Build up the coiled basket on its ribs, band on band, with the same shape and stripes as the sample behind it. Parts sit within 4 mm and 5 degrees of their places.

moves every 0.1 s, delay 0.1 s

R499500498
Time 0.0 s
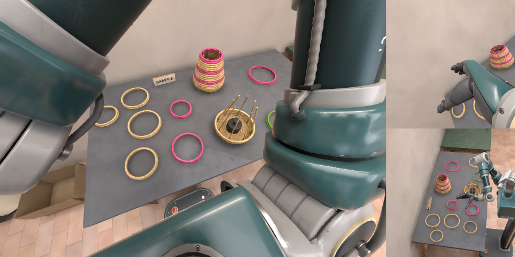C559 R436527306415531544544493590096t515488623i521606624m504606625r487607622l472604602e525486306

Rm500498500
Ri498500500m500481499r500489501l500498501
Ri496500500m500456485r500458494l502476507
Ri495500500m502445462r502437467l506446496
Rm502459456r503449447l507439468
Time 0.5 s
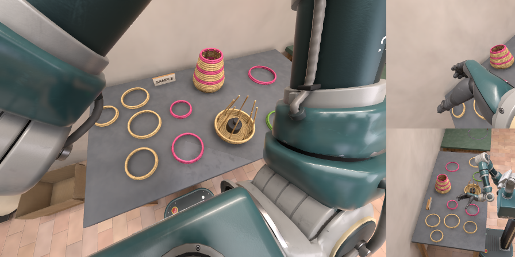C559 R436527306415531544544493590086t515488623i518605624m504572617r487577620l473589608e525486306

Ri498500500m502482469r502477457l505461455
Rl501488464
Rm500499494r500500496l500500486
Rm500500495r500500498l501500497
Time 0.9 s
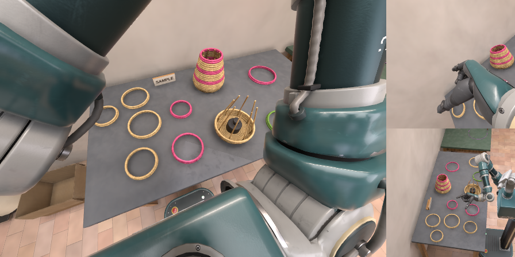C559 R436527306415531544544493590072t515488623i516605624m506543579r490540571l478538564e525486306

Rr500500498l501500498 B498497496
Rr500500498 B492488485
Rr500500498 B484475470
R505498498r500500498l500501499 B475464457
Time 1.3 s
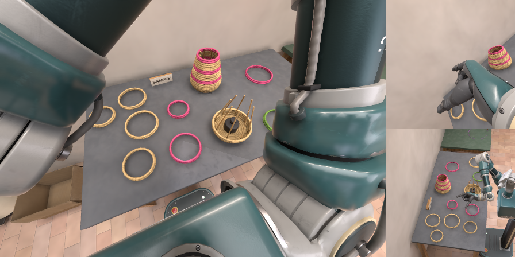C559 R436528306416531544544493590072t515488623i516605624m506543574r490540569l479538561e524486306

B469455447
Rr500500498l500501499 B465451441
Rr500501499 B465450439
B466452441
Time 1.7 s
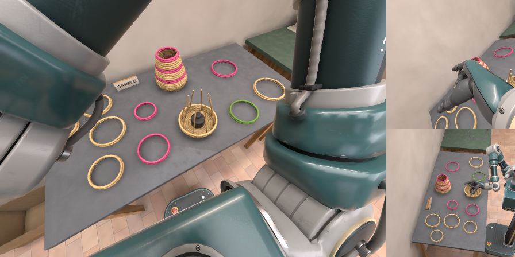C559 R436527305415530544544493590072t515488623i516605624m506543574r490540567l479539560e520486307

B470457447
B475465456
B483476469
B492488484
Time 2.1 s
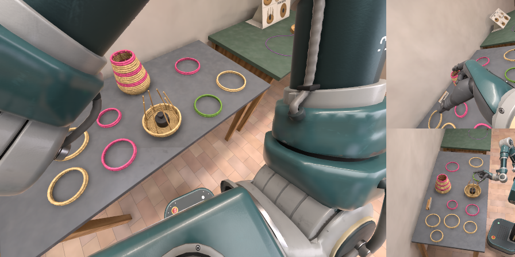C559 R435527306415530543544493590072t515488623i515606624m506543574r490540566l479539560e520486307

hold
hold
hold
hold
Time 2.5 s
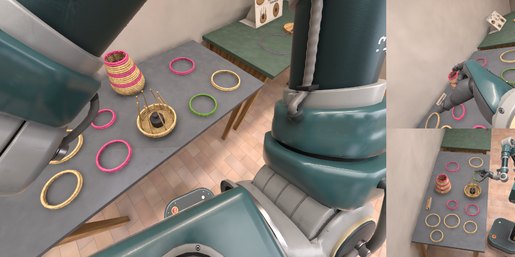C559 R435527306415531543544493590072t515488623i515606624m506543574r490540566l479539560e525486306

hold
hold
hold
hold
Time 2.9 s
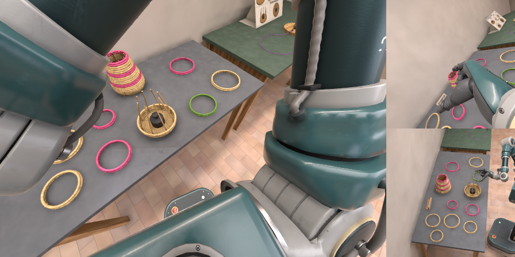C559 R436527306415531544544493590072t515488623i515606624m506543574r490540566l479539560e525486306

R501503507497502499500t500503501i500497501
R504506517492505498500t500509502i500492502
R508510530485508497500t500511501i500489501
R511513541479510497500t500511500i500488500
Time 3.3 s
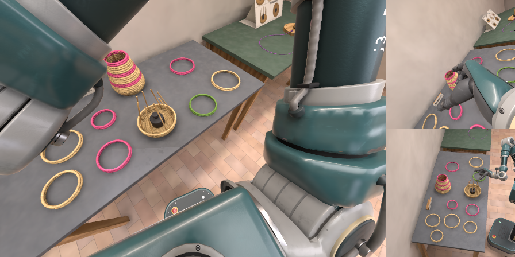C559 R437529311418536545548499588063t515493625i516600625m506543574r490540566l479539560e527487309

R513515548473512499500t500510500i500489500
R515515551470513502500t500511500i500488500
R515514549469513506500t500513500i500487500
R515513545469513509500t500511500i500488500
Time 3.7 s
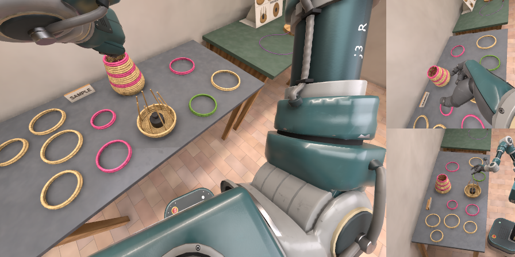C559 R443536332426553540562533571042t515507625i516584626m506543574r490540566l479539560e537498319

R515513541469513511500t500510500i500488500
R515512538470513513500t500509500i500495500
R515511535471513516500t500509500i500495500
R515511532472513517500t500502499i500494499r500500499l500500499e525528509
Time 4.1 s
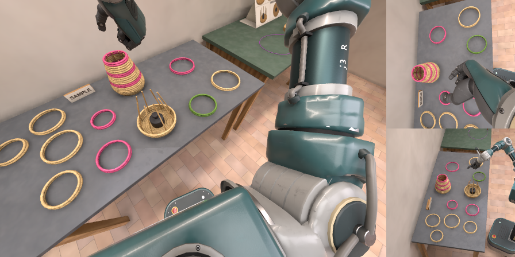C559 R449541349423556529563569535023t515520625i516572625m506543574r490540566l479539560e547511327

R515512530474513518500t501513497i502482496m500500498r500500497l500500498
R515511528475513519500t500500499i500499500m500500501r500499500l501500500
R515511526475514520500t500511498i500493498m500500499r500500499l501500499
R515511524476514521500t499496502i498509502m500500501r500500501l500500501
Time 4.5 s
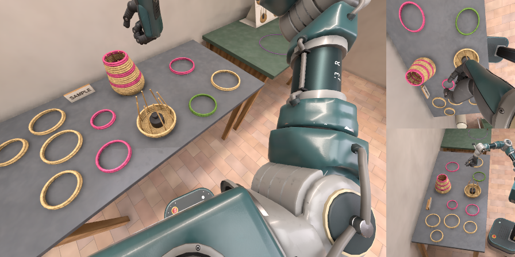C559 R454545362414545524544589492011t516527623i517563624m506543574r490540565l479539559e558523331

R516512522476515522500
R516512520477515522500r500500501l500500501
R516511518478516522500t500498500
R516511517478516522500
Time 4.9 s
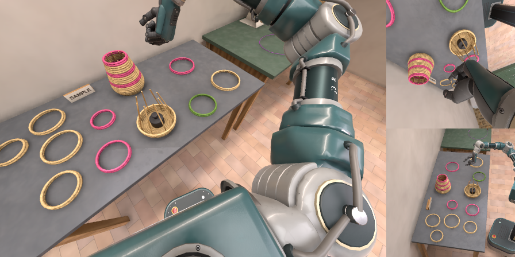C559 R461550373409526531509588453017t515525625i515569625m506543574r490540566l479539559e568536331

R516512516479517522500
R516512515479517522500
R516512513480518522500e526524486
R517512511480518522500e524522485
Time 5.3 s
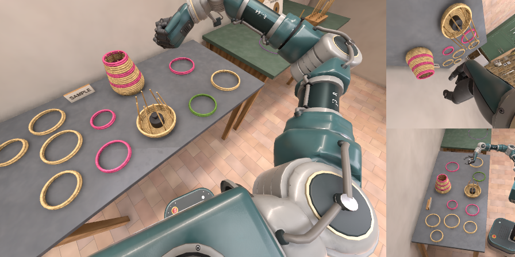C559 R468554381413511548469564430017t515525624i515569625m506543574r490540566l479539560e578548327

R517512510480518522500e524522483
R518512510480519522500e523520482
R518512509481520522500
R518512508481521521500
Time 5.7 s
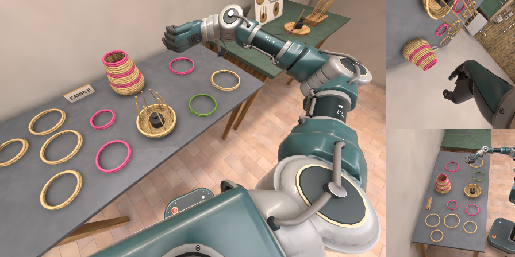C559 R476559387428503569434526430017t515525624i515569625m506543574r490540566l479539560e588556321

R518513507481521521500
R519513507481521520500
R520514507481522519500
R521514506481523519500
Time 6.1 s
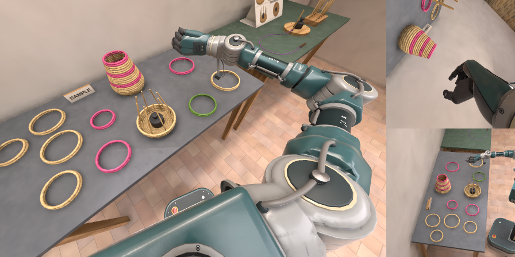C559 R485565392451509587413484453017t515525624i515569625m506543574r490540566l479539560e595564314

R522516505482523518500
R524516504482524518500
R525517504481525517500
R526518504481525516500
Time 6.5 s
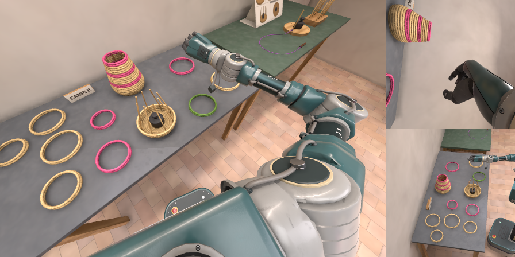C559 R497574395478526594412452493017t515525624i515569625m506543574r490540566l479539560e598575307

R528520503481525515500
R530522503481526515500e499507497
R532523502481526514500
R534526502480526513500
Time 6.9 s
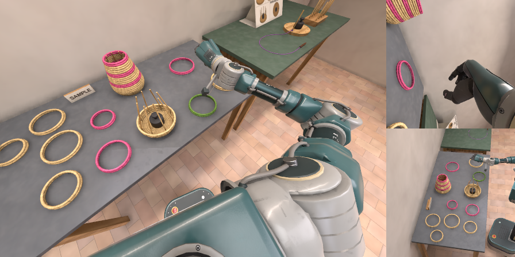C559 R511584397503552585431440539017t515525624i515569625m506543574r490540566l479539560e598580305

R537529501479527512500
R540532501480527511500
R543535500481526510500
R545537499482524509500
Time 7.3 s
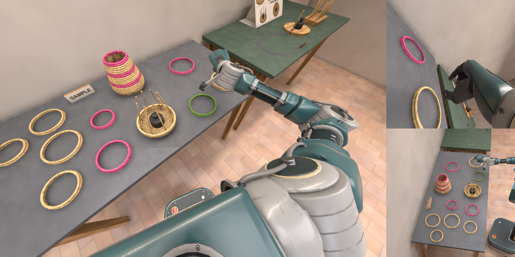C559 R528599397520577561463449578017t515525624i515569625m506543574r490540566l479539560e598582304

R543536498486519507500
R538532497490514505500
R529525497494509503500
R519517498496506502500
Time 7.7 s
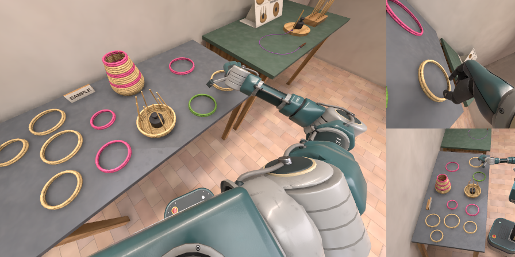C559 R546615396525589538489463592017t515525624i515569625m506543574r490540566l479539560e600581301

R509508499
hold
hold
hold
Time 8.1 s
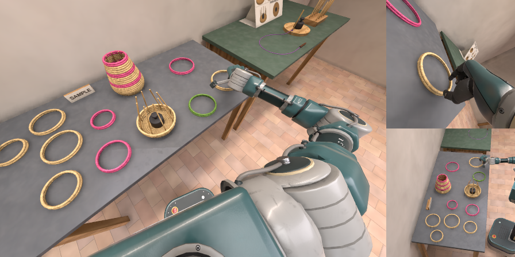C559 R549618396525590535493466594017t515525624i515569625m506543574r490540566l479539560e602581299

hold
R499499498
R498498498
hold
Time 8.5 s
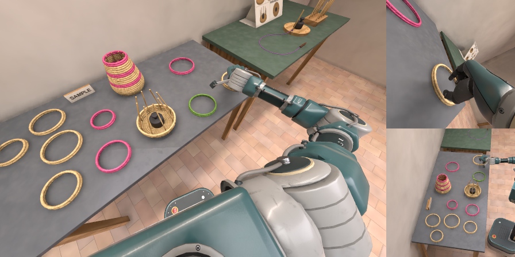C559 R549618396525590535493466594017t515525624i515569625m506543574r490540566l479539560e602581299

hold
hold
R504499498500503500500
R509499497500505500500
R515499496500508500500e504493499
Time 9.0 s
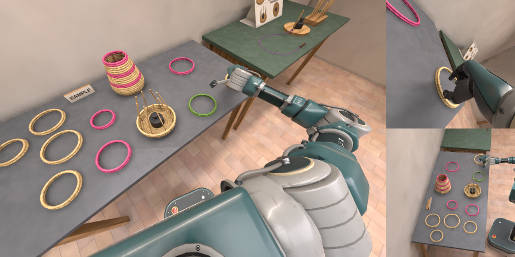C559 R550618395526590534495466594017t515525624i515569625m506543574r490540566l479539560e602581299

R520499496500511500500e504494498
R523499496500512500500
R522500496500512500500
R518499497500509500500
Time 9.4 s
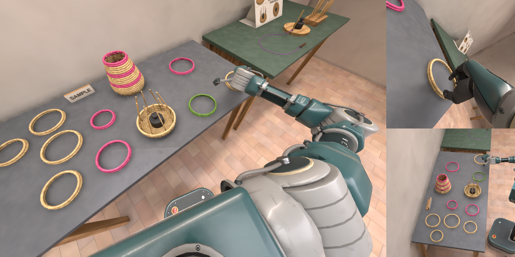C559 R559618394530591530510466594017t515525624i515569625m506543574r490540566l479539560e603579298

R512499497500506500500
R506499498500504499500
hold
hold
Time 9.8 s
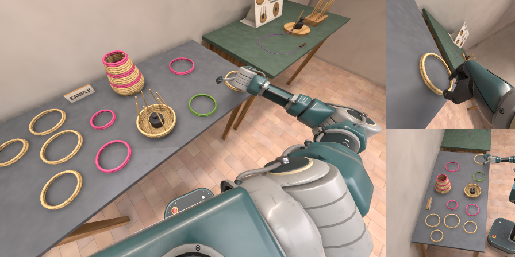C559 R564618393533591527518466592017t515525624i515569625m506543574r490540566l479539560e604578298

hold
R499504499
R499510499
R499516500
R500518501t500503500i500497500
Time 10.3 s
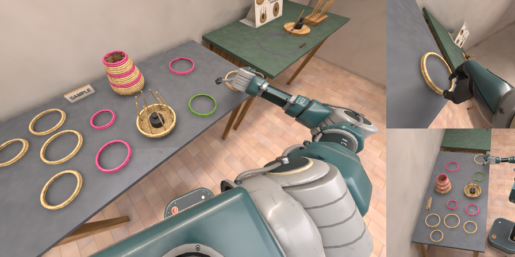C559 R564621394533590527518466592017t515525624i515569625m506543574r490540566l479539560e603580298

R500516500501499500500i500497499
R499512499t501508498i501492498m500500498r500500498l500500498
R499508498t500504500i500496500m500500501r500501500l501500500
R499506497m500500501r500500501
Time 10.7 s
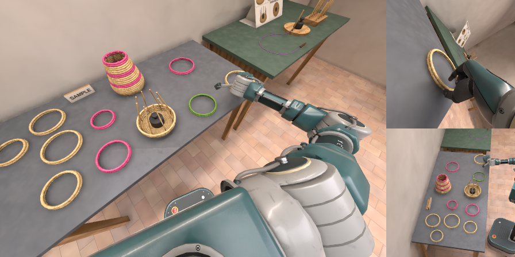C559 R564627394533590528517466592011t515528624i515566625m506543573r490540566l479539559e602583297

R499503496t500501501i500499501r500500501l500500501
R499502496t500502500i500496500
Rt500502500i500495500
Rt500502501i500495500
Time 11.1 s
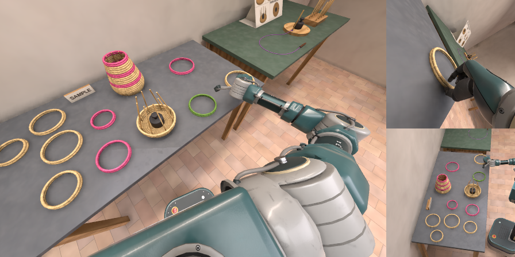C559 R563629393533590528517465592005t515533624i516562625m506543574r490540566l479539560e602583297

Ri500495500
Rt500502501i500498500
Rt501502499i501496498
Rt501506498i501491497m500500497r500500497l501500498
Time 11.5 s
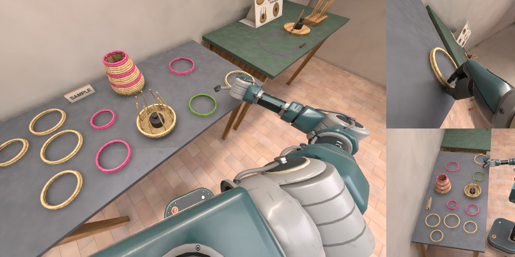C559 R563629393533590528517466592001t514535625i516559626m506543574r490540566l478539560e602583297

R500499499t502510496i502488495
R500491499i502489496m500500497r500500497l501500497
R499481499i502491497m500500497r500500497
R495468499500496500500t501506498i501496499m500500497r500500497l501500497
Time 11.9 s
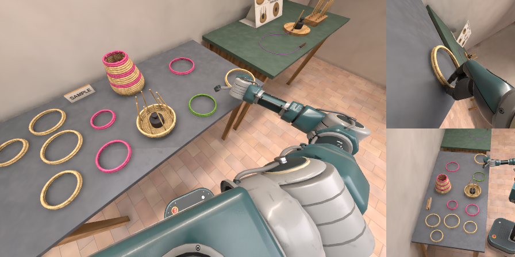C559 R563629393533590527517466592000t515536624i516556625m506543572r490540563l479539557e602583297

R490461499500490500500t500504499i500497500m500500497r500500497
R486459500500486500500i500496499m500500497l500501498
R483461501499483499500r500501498
R482462501499481499500
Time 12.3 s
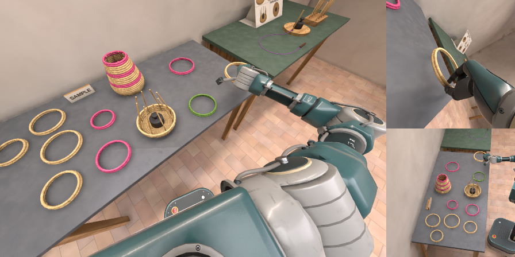C559 R560614393529590531506466594000t515536624i516558626m506544568r490540560l479539554e606575297

R482462501499481500500
R482462501500481500500t501506498i501495498m500501499r499501499
R482462501500481500500t501505499i501496499
R482462501499481500500t501506498i501495498l500501499
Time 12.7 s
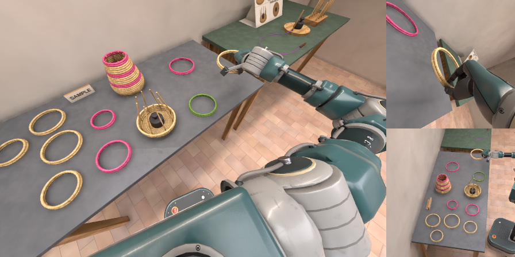C559 R552598394521590537479467592000t515535624i516557625m506544567r490541559l479540554e608566296

R482464501499481500500t501507498i501493498m500500499r500501499
R480467499500481500500t500504499i500495499
R479470497500481499500i500496499
R476475494500481499500r500500501
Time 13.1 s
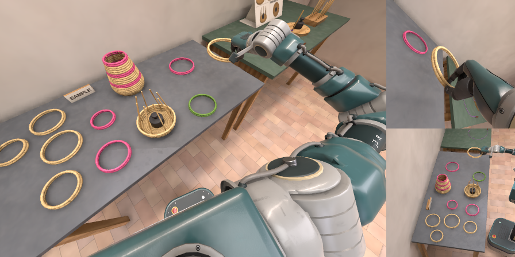C559 R544583395510591541454468583000t515536624i516557625m506545566r490542558l478541553e608563297

R473480491499481500500t501505499m500500501l500499501
R471485488499482500500
R469489486499482500500
R467495483499481499500
